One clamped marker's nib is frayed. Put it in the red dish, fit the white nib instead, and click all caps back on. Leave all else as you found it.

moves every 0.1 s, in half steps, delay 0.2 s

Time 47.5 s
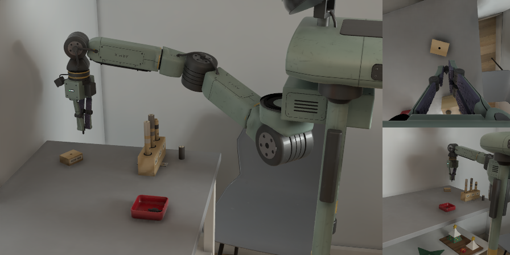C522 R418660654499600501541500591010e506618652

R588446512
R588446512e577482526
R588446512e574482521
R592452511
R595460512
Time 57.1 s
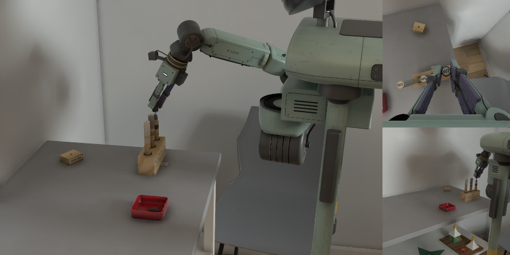C522 R468647661457588520541500591017e578625666

hold
hold
hold
R502502500
hold
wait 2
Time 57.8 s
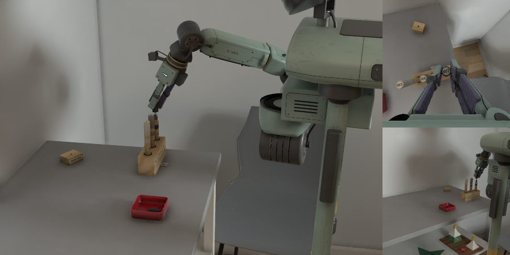C522 R469648661457588520541500591017e578625666

R498514500
R496530501
R496536501
R500528502500500502500
R504522499504500509500
R505520497505500515500
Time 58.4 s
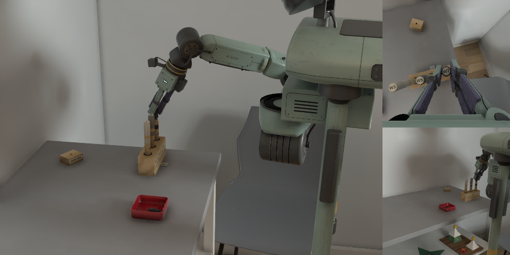C522 R468654661457588520541500591017e579628666

R502522500504500511500
R496528501
R494530501
hold
hold
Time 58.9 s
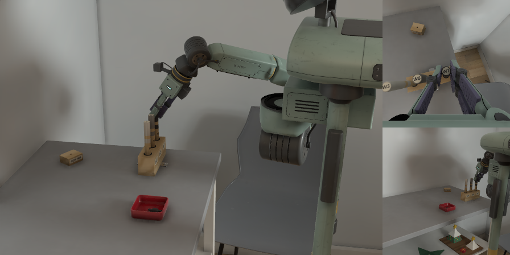C522 R469656660449583523541500591017e584633665

R498516500
R500506500498500498500
R500502500
R502498500
hold
R502498500500500500500
hold
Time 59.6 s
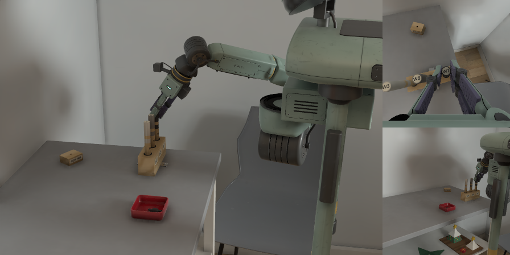C522 R469655661450583523541500591017e584633665

hold
R500498498500500498516
hold
R500498500500500500500
hold
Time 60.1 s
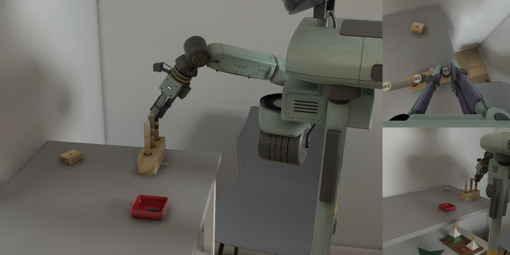C522 R469655660450583523541500591024e584632665

hold
hold
R500498500
R500490500
R503474497500500500506
R513448493
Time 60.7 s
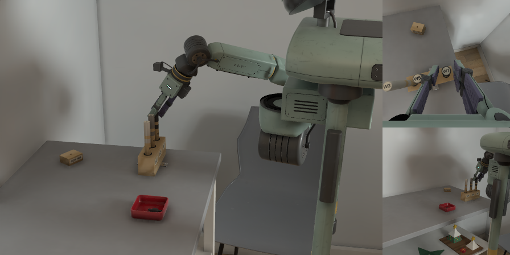C522 R469654660450583523541500591033e584632665

R524428489500500500516
R532434487
R533450485500500500517
R533464485
R535470484500500500520
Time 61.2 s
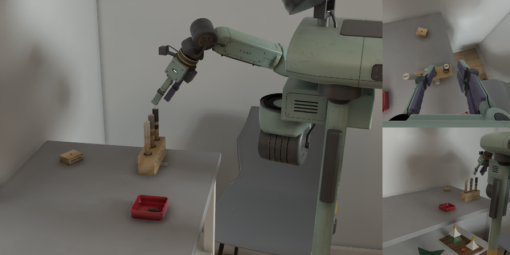C522 R475640658449583523541500591053e587626663

R537472484
R537472484500500500517
R537472484
R533474485
R520484489
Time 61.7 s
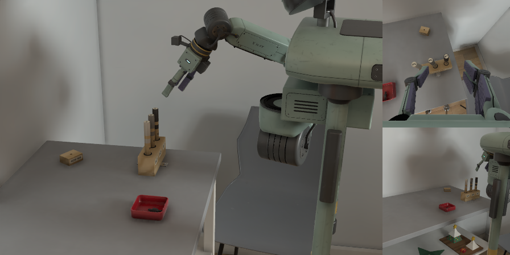C522 R485632654449583523541500591083e593624660

hold
R500500500
R500500500
hold
hold
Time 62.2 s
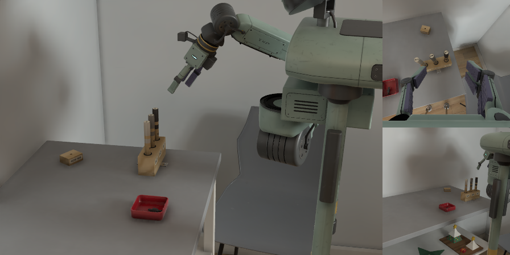C522 R487630652449583523541500591085e595623659

hold
hold
hold
hold
hold
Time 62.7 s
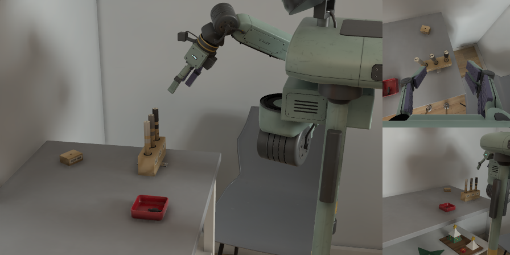C522 R487630652449583523541500591085e595623659

hold
hold
hold
hold
hold
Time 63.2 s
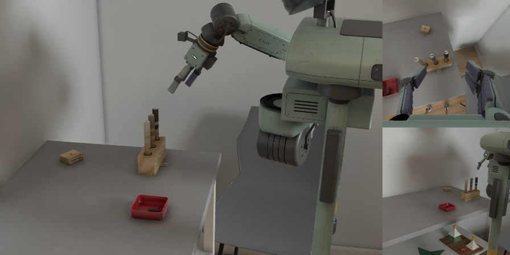C522 R487630652449583523541500591085e595623659

done
